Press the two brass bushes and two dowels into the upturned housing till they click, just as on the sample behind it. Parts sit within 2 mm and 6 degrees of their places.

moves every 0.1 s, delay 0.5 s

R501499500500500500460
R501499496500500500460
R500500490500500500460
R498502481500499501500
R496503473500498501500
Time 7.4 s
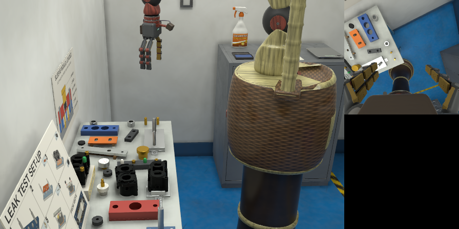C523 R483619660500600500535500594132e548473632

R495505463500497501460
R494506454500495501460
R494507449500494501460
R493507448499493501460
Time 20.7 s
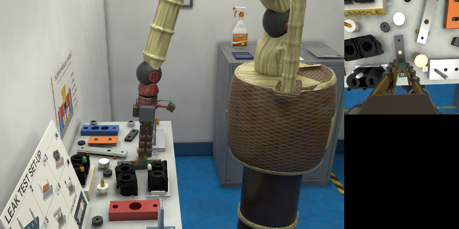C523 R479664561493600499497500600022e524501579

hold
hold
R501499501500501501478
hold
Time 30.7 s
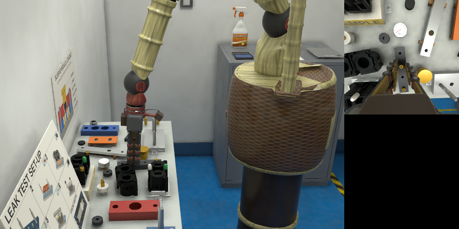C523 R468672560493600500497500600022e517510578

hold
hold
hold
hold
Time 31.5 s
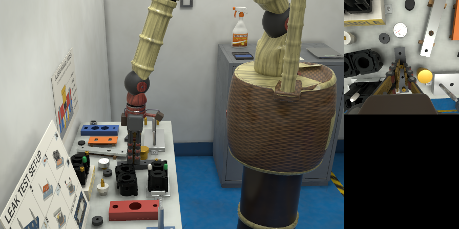C523 R468672560493600500497500600010e518510578

R501480501
R502474501
R503466498
R507461492
R515464480
R524472468
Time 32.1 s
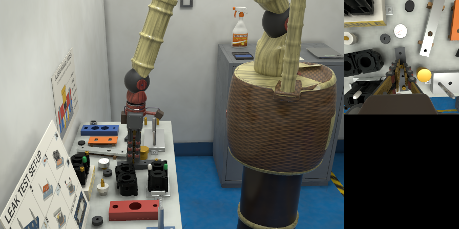C523 R468669560492600500497500600010e518508578

R529482459
R532490456
R532495457500500499500
R532498458
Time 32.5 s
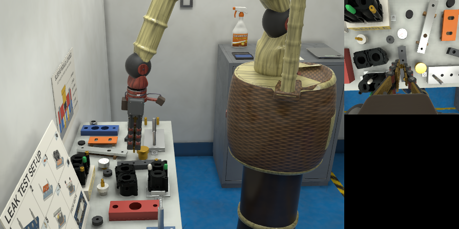C523 R470655558492600500497500600010e525498579

R530500461
R527501466
R521502472
R516504479
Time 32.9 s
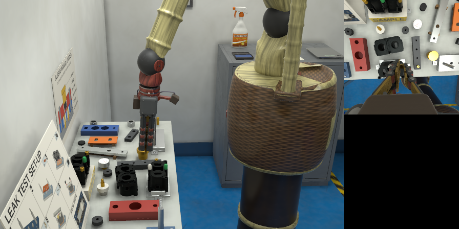C523 R482649540492600501497499600010e535492571

R511506488
R506505495
R503502498
hold
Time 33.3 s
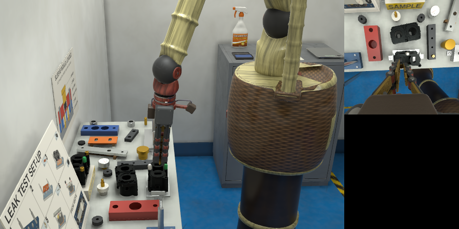C523 R492649526492600501497499600010e541493561

hold
hold
R501504502
R501509503
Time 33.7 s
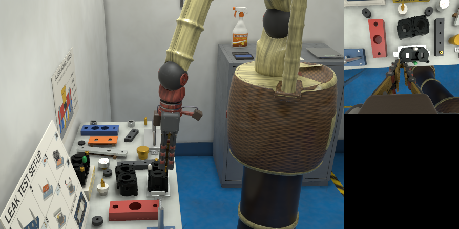C523 R497652519493600501497499600010e543495557

R501510503499500501500
R501506501499500501500
R502504501
R502503501
R501503501
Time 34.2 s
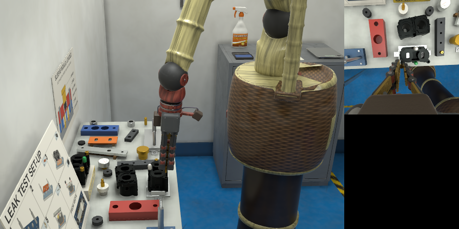C523 R497653519493600500497499600010e542495557

R501503500
hold
hold
hold
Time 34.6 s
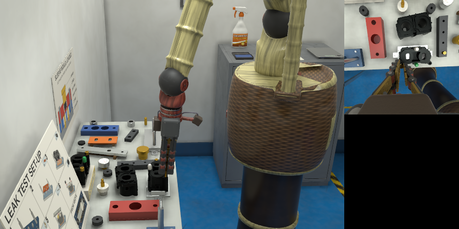C523 R497657520492600500497500600010e541498556

R501502501
R501506501
R502509501
R502508501
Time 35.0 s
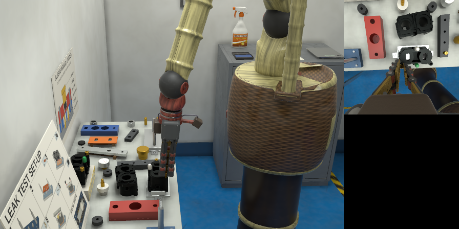C523 R497659520492600500497500600009e540499555

R502509501
R502511501
R502512501
hold
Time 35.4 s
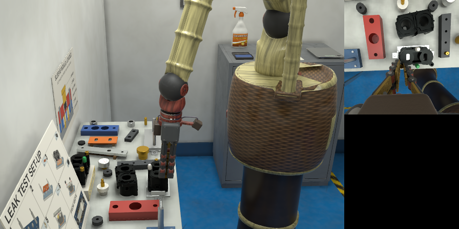C523 R497661520492600500497500600009e540500555

hold
R502506501
R502500501
R502497501
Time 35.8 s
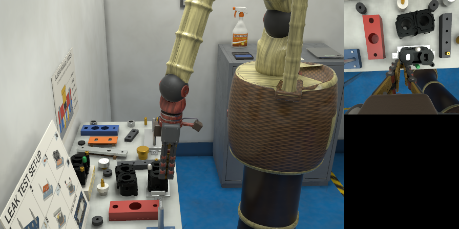C523 R497661519492600500497500600010e539501554

R502496501
R502495501
hold
hold
